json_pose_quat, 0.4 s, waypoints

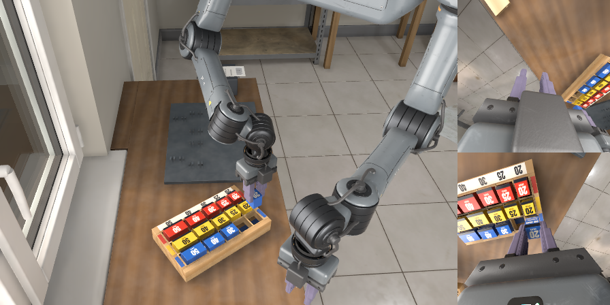R 248 -48 123, 0 0 -100, -96 30 0, 27. L 461 214 205, 0 0 -100, 0 -100 0, 30. Base. Camera 895 374 946, -59 -46 -66, -63 78 1
{"right": {"position": [0.248, -0.048, 0.123], "rotation": [0.000, 0.593, -0.805, -0.002], "gripper": 0.027}, "left": {"position": [0.461, 0.214, 0.205], "rotation": [0.002, -1.000, -0.002, -0.001], "gripper": 0.030}, "base": [0.000, 0.000, 0.000]}

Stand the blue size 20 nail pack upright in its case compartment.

{"right": {"position": [0.259, -0.038, 0.102], "rotation": [0.000, 0.614, -0.789, -0.002], "gripper": 0.025}, "left": {"position": [0.460, 0.213, 0.204], "rotation": [0.001, -1.000, -0.001, -0.001]}}
